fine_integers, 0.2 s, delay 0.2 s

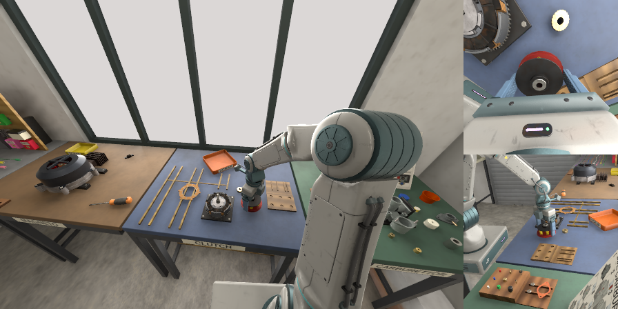R 447 79 40, 0 -1 -100, 82 -57 0, 90. Base. Camera 11 153 619, 80 3 -60, 4 -100 0
44672,7925,3961,27809,14502,-49,9041,0,0,0

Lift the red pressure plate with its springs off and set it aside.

44645,7910,1786,27801,14500,-17,8571,-7,1,-1
